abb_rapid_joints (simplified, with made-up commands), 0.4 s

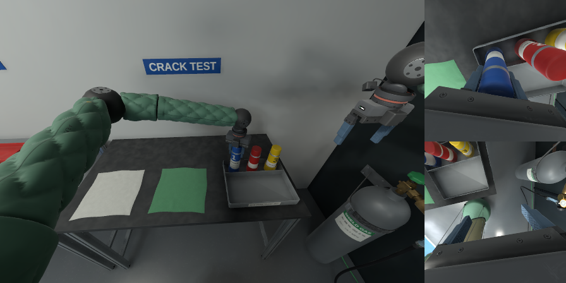R joints 98 90 -79 133 -77 104 -136, 480 -478 401, 0 0 -100, 0 -100 0, 110. L joints 91 12 -103 96 89 -76 56, 703 -168 144, 0 0 -100, -48 -88 0, 51. Torso joints 743. Base. Camera 148 -12 693, 77 -4 -64, -6 -100 0
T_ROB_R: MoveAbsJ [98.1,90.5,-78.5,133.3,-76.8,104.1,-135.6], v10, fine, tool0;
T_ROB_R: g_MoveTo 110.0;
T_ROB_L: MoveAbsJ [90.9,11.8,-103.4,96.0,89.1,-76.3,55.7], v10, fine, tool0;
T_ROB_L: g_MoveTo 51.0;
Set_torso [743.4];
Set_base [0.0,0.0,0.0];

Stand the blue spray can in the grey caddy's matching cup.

T_ROB_R: MoveAbsJ [98.0,90.6,-78.8,133.4,-77.0,103.8,-135.6], v10, fine, tool0;
T_ROB_L: MoveAbsJ [89.2,11.6,-104.3,95.3,87.4,-75.2,55.6], v80, fine, tool0;
T_ROB_L: g_MoveTo 40.9;
Set_torso [746.6];
